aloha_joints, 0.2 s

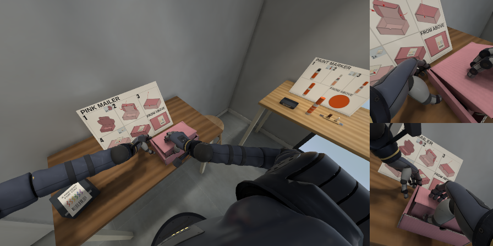R joints 9 50 -46 131 -8 -52 70, 456 -136 103, 37 26 -89, 91 9 40, 48, tips 14 15 124, 21 77 125, 4 79 126, -12 78 122, -27 79 110. L joints 71 25 -106 95 25 -34 108, 532 -56 56, -8 -52 -85, -99 15 0, 71, tips 15 -4 124, 21 -91 125, 4 -89 125, -12 -90 122, -27 -91 108. Torso joints 718. Base. Camera 119 -38 648, 59 -32 -74, -48 -88 0
[1.242, 0.436, -1.849, 1.654, 0.440, -0.599, 1.887, 0.74, 0.015, -0.004, 0.124, 0.021, -0.091, 0.125, 0.004, -0.089, 0.125, -0.012, -0.090, 0.122, -0.027, -0.091, 0.108, 0.159, 0.871, -0.800, 2.282, -0.133, -0.903, 1.221, 0.50, 0.014, 0.015, 0.124, 0.021, 0.077, 0.125, 0.004, 0.079, 0.126, -0.012, 0.078, 0.122, -0.027, 0.079, 0.110, 0.718, 0.000, 0.000, 0.000]

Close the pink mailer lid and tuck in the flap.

[1.242, 0.435, -1.850, 1.655, 0.441, -0.597, 1.885, 0.71, 0.015, -0.004, 0.124, 0.021, -0.084, 0.126, 0.004, -0.089, 0.125, -0.012, -0.090, 0.122, -0.027, -0.091, 0.109, 0.135, 0.862, -0.793, 2.274, -0.175, -0.891, 1.239, 0.34, 0.015, 0.024, 0.124, 0.021, 0.077, 0.125, 0.003, 0.076, 0.125, -0.012, 0.077, 0.122, -0.027, 0.079, 0.110, 0.718, 0.000, 0.000, 0.000]
